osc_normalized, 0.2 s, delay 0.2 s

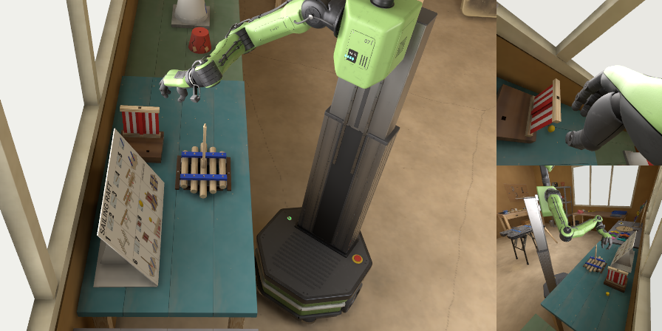R 361 -510 289, -21 -25 -95, 25 -95 19, 32, tips 15 23 125, 24 70 125, 6 70 126, -10 40 66. Base. Camera 1448 449 1482, -60 -35 -72, -58 81 8

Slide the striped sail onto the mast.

[0.055, -0.155, -0.005, 0.004, -0.077, -0.222, 0.32, 0.000, 0.000, 0.000, 0.000, 0.000, 0.000, 0.000, 0.000, 0.000, 0.000, 0.000, 0.000, 0.000, 0.000, 0.000]
